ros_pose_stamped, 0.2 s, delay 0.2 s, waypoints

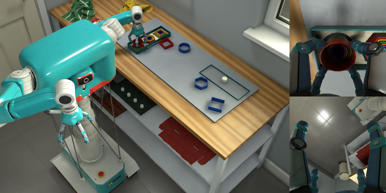R 431 -241 387, 0 0 -100, 0 100 0, 126, tips 0 -73 123, 72 0 123, 0 72 123, -72 0 123. L -109 547 64, 0 0 -100, -67 74 0, 62, tips 0 38 123, 38 0 123, 0 -38 123, -38 0 123. Base. Camera 1206 -560 1459, -50 44 -75, 67 74 -2
right_pose: {position: {x: 0.4306, y: -0.2411, z: 0.3874}, orientation: {x: 0.000, y: 1.000, z: 0.001, w: 0.002}}
right_gripper: {position: 0.1261}
right_thumb: {thumb_x: 0.0000, thumb_y: -0.0726, thumb_z: 0.1232}
right_index: {index_x: 0.0724, index_y: 0.0000, index_z: 0.1233}
right_middle: {middle_x: 0.0000, middle_y: 0.0724, middle_z: 0.1233}
right_ring: {ring_x: -0.0724, ring_y: 0.0000, ring_z: 0.1233}
left_pose: {position: {x: -0.1087, y: 0.5473, z: 0.0636}, orientation: {x: 0.360, y: -0.933, z: -0.001, w: 0.002}}
left_gripper: {position: 0.0623}
left_thumb: {thumb_x: 0.0000, thumb_y: 0.0381, thumb_z: 0.1229}
left_index: {index_x: 0.0381, index_y: 0.0000, index_z: 0.1229}
left_middle: {middle_x: 0.0000, middle_y: -0.0376, middle_z: 0.1228}
left_ring: {ring_x: -0.0375, ring_y: 0.0000, ring_z: 0.1228}
base: {forward: 0.0000, left: 0.0000, turn_left: 0.000}

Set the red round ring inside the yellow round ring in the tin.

right_pose: {position: {x: 0.4309, y: -0.2411, z: 0.3873}, orientation: {x: 0.000, y: 1.000, z: 0.000, w: 0.000}}
right_thumb: {thumb_x: 0.0000, thumb_y: -0.0725, thumb_z: 0.1232}
left_pose: {position: {x: -0.1082, y: 0.5471, z: 0.0427}, orientation: {x: 0.360, y: -0.933, z: -0.001, w: 0.002}}
left_gripper: {position: 0.0480}
left_thumb: {thumb_x: 0.0000, thumb_y: 0.0361, thumb_z: 0.1229}
left_index: {index_x: 0.0351, index_y: 0.0000, index_z: 0.1229}
left_middle: {middle_x: 0.0000, middle_y: -0.0356, middle_z: 0.1228}
left_ring: {ring_x: -0.0355, ring_y: 0.0000, ring_z: 0.1228}
base: {forward: 0.0004, left: 0.0000, turn_left: 0.000}
